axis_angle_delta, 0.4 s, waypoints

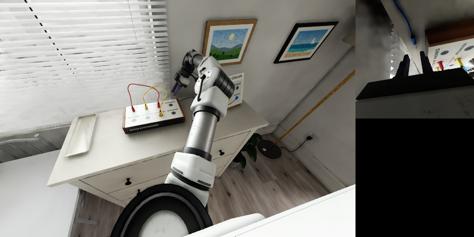R 865 -158 78, -1 50 -86, -100 -3 0, 28. Base. Head -15 47. Camera 247 -20 507, 66 -17 -73, -25 -97 0

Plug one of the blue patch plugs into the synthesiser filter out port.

position: -0.2 0.5 -6.5; rotation: 0.20 0.68 0.71 0.7; gripper: 2.4
base: 0.0 0.0 0.0
head: 0.1 0.0
